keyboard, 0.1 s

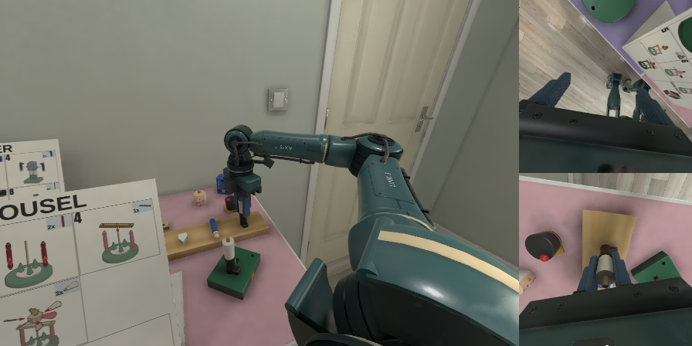R -48 333 464, 0 100 0, 66 0 -75, 23. L -504 126 -85, 0 100 0, 62 0 78, 110. Base. Head -52 25. Camera 404, 0 42 91, 100 0 0

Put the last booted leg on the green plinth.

R> r10 q1 x22
